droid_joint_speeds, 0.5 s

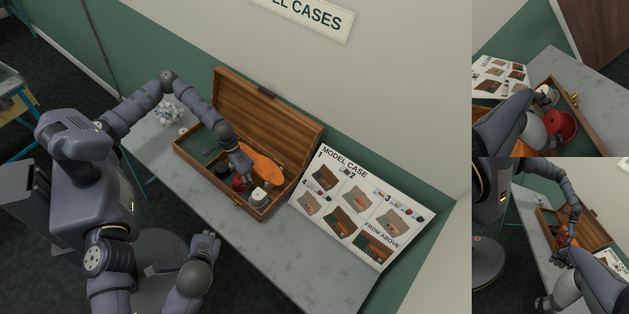R joints 121 91 -85 129 130 -84 -24, 310 -280 271, 0 0 -100, 34 94 0, 76, tips 15 1 125, 21 92 126, 4 93 126, -12 93 122, -27 92 108. L joints 99 37 -104 102 96 -43 1, 527 37 100, -1 -1 -100, -45 89 -1, 51, tips 15 -13 124, 24 -79 125, 6 -80 125, -10 -40 61, -21 -40 54. Torso joints 605. Base. Camera 321 -561 1122, 18 56 -81, 95 -30 0

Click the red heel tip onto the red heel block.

[0.00, 0.00, 0.00, 0.00, 0.00, 0.00, 0.00, 0.21, 0.000, 0.000, 0.000, 0.000, 0.000, 0.000, 0.000, 0.000, 0.000, 0.000, 0.000, 0.000, 0.000, 0.000, 0.000, 0.08, 0.00, 0.00, 0.05, -0.07, -0.05, 0.18, 0.46, 0.000, 0.000, 0.000, 0.000, 0.000, 0.000, 0.000, 0.000, 0.000, 0.000, 0.001, 0.005, -0.001, 0.001, 0.002, 0.000, 0.000, 0.000, 0.000]
